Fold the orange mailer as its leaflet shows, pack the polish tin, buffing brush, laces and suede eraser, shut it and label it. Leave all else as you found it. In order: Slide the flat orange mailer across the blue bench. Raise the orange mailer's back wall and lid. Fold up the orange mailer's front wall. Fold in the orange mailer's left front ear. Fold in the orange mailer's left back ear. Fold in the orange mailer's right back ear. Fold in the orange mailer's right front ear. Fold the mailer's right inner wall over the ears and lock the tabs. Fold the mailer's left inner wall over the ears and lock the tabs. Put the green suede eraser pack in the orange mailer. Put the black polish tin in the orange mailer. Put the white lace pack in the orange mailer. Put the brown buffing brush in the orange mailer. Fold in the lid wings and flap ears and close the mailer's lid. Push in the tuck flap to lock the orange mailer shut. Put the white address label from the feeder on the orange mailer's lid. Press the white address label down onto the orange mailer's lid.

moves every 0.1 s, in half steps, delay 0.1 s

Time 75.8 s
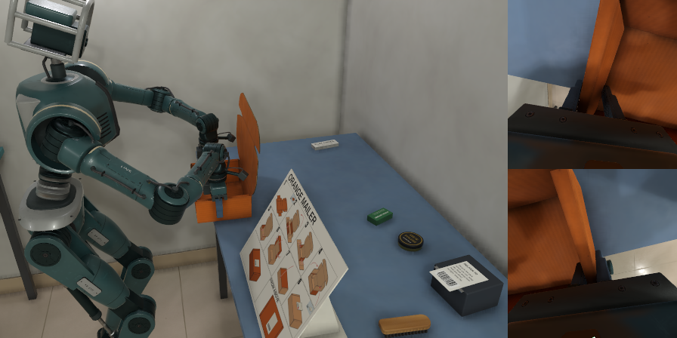C527 R469709574501600497520497402013e446652504 L459707637499600508518508402034e408649687

L497504515488498499490e481496521
L497504515488498499490e481494521
L497502512489500498490
L498500511491500499490
hold
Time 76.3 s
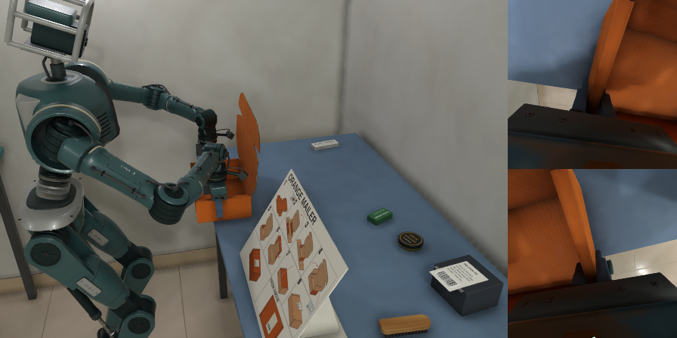C527 R469709575501600497520497402013e446652504 L458706639501600496518496402014e403648692

hold
hold
L501498503502498501496
L501500503506498502505
L501504503508498503500
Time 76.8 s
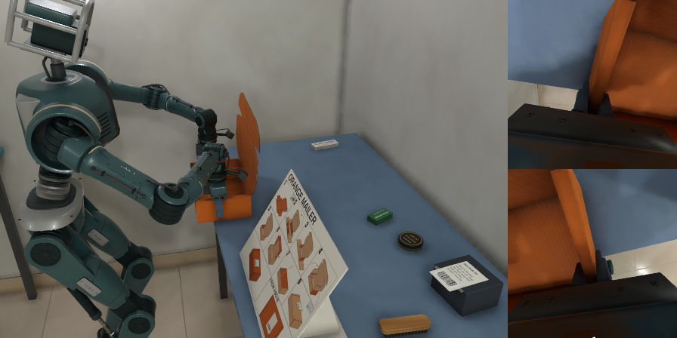C527 R469709575501600497520497402013e446652504 L458706639501600498519498402013e403648692

L501512503506500502500
L502520501506500502505
L502528501
L501534503503498502500
L501538503503498502500
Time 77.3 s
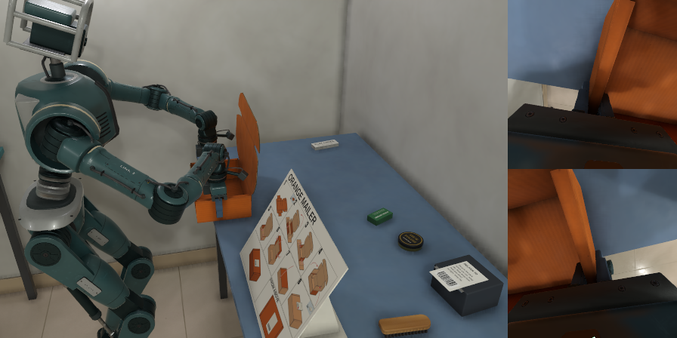C527 R469709575501600497520497402013e446652504 L458707639501600502518502402013e405649691

hold
hold
hold
R498506499 L498518503
R499504497 L499510502
R504502501 L504504505
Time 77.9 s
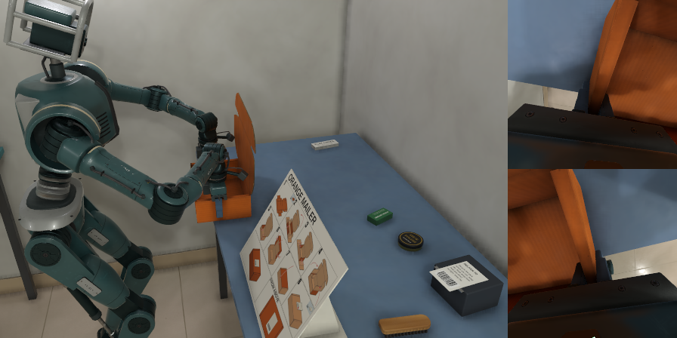C527 R469709575501600497520497402013e446652504 L458708639501600503518503402013e405649690

R512502503 L512500508
R528502512 L528500516501498503500
R544502518499496502500 L540500523501496503500
R555502523 L550500527
R558502525498496499500 L553502529
